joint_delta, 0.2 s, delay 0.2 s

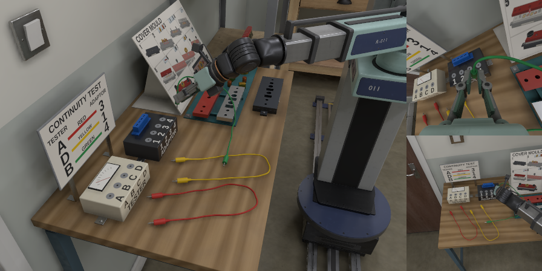R joints 48 92 88 70 -34 -54 -105, 475 -636 145, 7 -76 -64, -91 21 -35, 13. Torso joints 627. Base. Camera 1261 -314 661, -75 -24 -61, -30 95 -1

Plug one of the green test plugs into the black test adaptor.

R511463521522423531304488
